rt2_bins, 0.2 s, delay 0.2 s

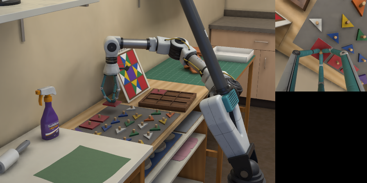R 744 -159 834, 1 0 -100, -12 99 0, 7, tips 0 -11 199, 8 5 199, -8 5 199. Base. Camera -257 1702 1590, 40 -86 -32, -91 -42 0

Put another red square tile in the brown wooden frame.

0 108 97 128 128 129 131 255 128 129 128 128 128 128 129 128 128 128 128 128
